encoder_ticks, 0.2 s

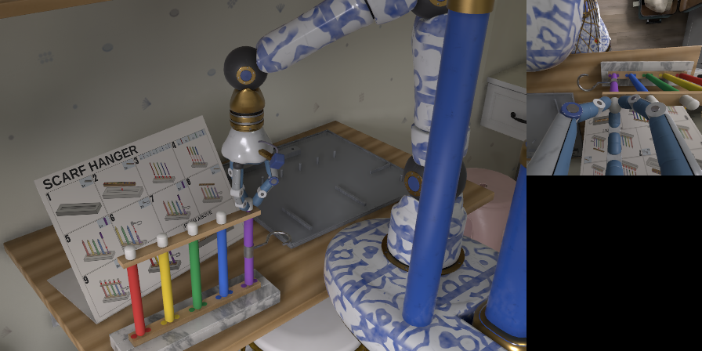R joints 4 3 59 118 -1 60 -4, 255 281 242, -3 1 -100, 51 86 0, 13, tips 0 -14 146, 13 7 146, -12 7 146. Torso joints 587. Base. Camera -531 822 834, 70 -51 -49, -59 -81 0
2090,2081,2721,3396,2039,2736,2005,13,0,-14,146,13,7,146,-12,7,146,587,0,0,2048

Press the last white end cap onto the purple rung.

2088,2086,2721,3400,2034,2729,2010,0,1,-8,143,5,2,142,-7,3,143,587,0,0,2048
